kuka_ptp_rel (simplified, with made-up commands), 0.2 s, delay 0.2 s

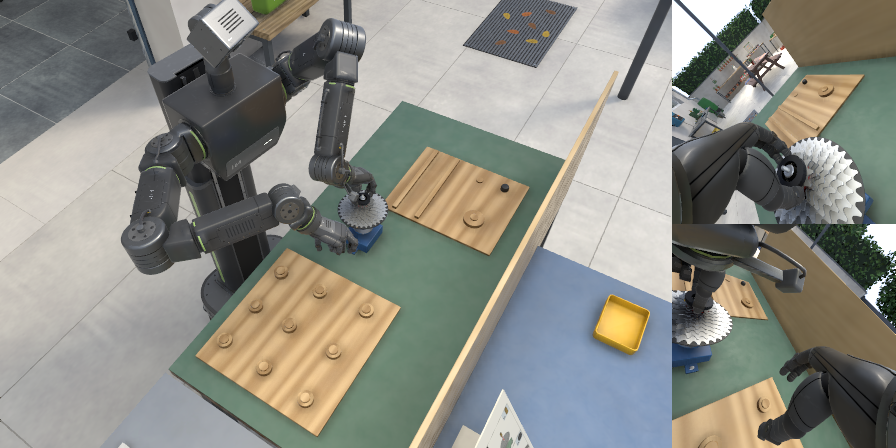R joints 100 47 -91 112 -98 60 -151, 513 -92 212, 0 0 -100, 76 65 0, 60, tips 12 3 105, 20 76 105, 5 76 105, -8 34 55, -18 33 50. L joints 137 -1 -138 106 122 -80 157, 438 96 175, 0 2 -100, -7 -100 -2, 36, tips 13 -15 105, 20 -63 105, 5 -63 105, -8 -34 55, -18 -33 50. Torso joints 717. Base. Camera 1067 -626 1259, -45 44 -78, 74 67 -4

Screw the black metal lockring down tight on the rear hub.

R: PTP_REL {A1 0.02, A2 -0.01, A3 0.00, A4 0.04, A5 -0.02, A6 0.02, A7 0.05}
R: GRIP(59.3)
L: PTP_REL {A1 1.95, A2 1.75, A3 1.05, A4 5.86, A5 -8.03, A6 4.19, A7 -5.64}
L: GRIP(19.6)
L: SET_thumb({thumb_x -0.9, thumb_y 3.5, thumb_z 0.8})
L: SET_index({index_x 0.7, index_y -0.9, index_z -0.2})
L: SET_middle({middle_x 0.0, middle_y -1.4, middle_z 0.6})
L: SET_little({little_x 0.1, little_y 0.0, little_z -1.5})
